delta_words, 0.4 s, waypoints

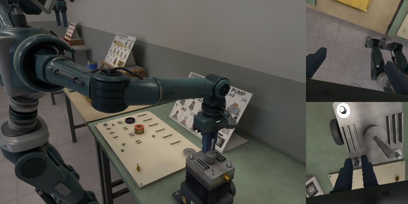R 179 414 581, 0 100 -1, -85 0 -53, 17. L -516 93 1309, 0 100 0, 60 0 -80, 110. Base. Camera 605, 0 40 92, 100 0 0

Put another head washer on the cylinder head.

R up 1 away 1 tipaway 0 open 15 L right 0 B500500500
